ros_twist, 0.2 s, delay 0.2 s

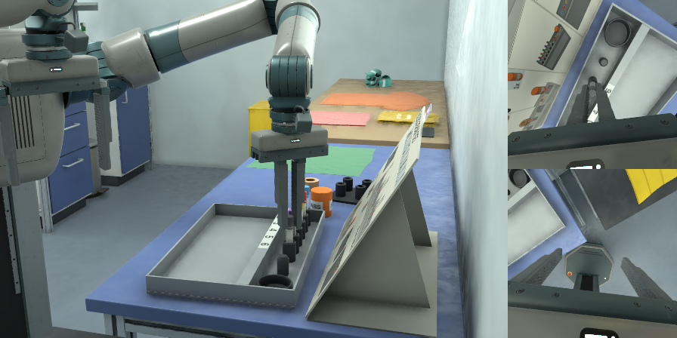R 441 25 229, 0 0 -100, 0 -100 0, 128. L 530 399 88, 0 0 -100, -25 -97 0, 15. Base. Camera 1331 -247 472, -79 56 -27, 58 81 -1

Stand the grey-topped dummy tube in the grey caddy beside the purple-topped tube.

right_twist: {linear: {x: 0.000, y: 0.000, z: 0.000}, angular: {x: 0.00, y: 0.00, z: 0.00}}
right_gripper: {position: 0.128}
left_twist: {linear: {x: 0.000, y: 0.000, z: 0.002}, angular: {x: 0.00, y: 0.00, z: 0.00}}
left_gripper: {position: 0.073}
cmd_vel: {linear: {x: 0.000, y: 0.000}, angular: {z: 0.00}}
